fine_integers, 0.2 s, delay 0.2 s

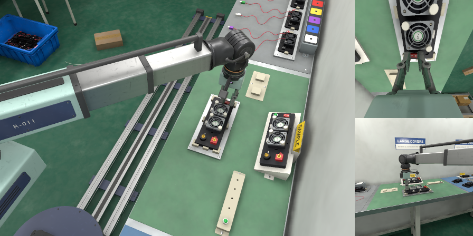R 596 -524 44, 0 0 -100, 0 100 0, 19. Base. Camera -75 -612 796, 56 23 -79, 37 -93 0
59559,-52406,4398,-17,31399,-4,1898,0,0,0

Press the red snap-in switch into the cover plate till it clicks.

59566,-52394,2702,-15,31395,-6,1897,-8,0,-2
